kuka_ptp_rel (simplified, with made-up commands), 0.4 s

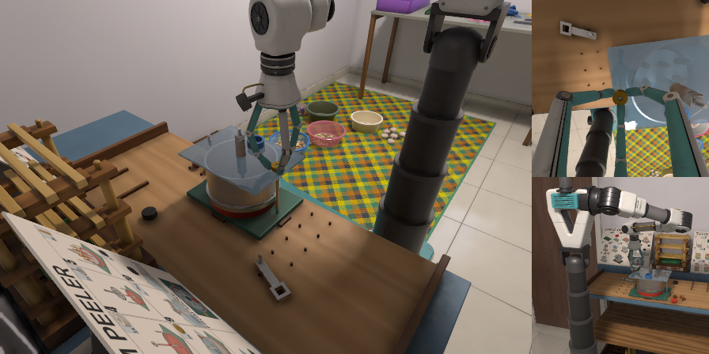R joints 61 54 -92 127 60 -80 -159, 421 -186 164, 0 0 -100, -59 -81 0, 21, tips 0 -17 198, 15 8 198, -14 10 199. Torso joints 539. Base. Camera 866 172 567, -60 -53 -60, -65 76 -2

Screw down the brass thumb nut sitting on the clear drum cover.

PTP_REL {A1 -4.58, A2 -0.76, A3 5.27, A4 -0.21, A5 -1.07, A6 -3.24, A7 49.73}
GRIP(6.5)
SET_thumb({thumb_x 0.0, thumb_y -4.7, thumb_z 2.0})
SET_index({index_x 5.0, index_y 4.0, index_z 2.8})
SET_middle({middle_x -7.5, middle_y 2.1, middle_z 3.0})
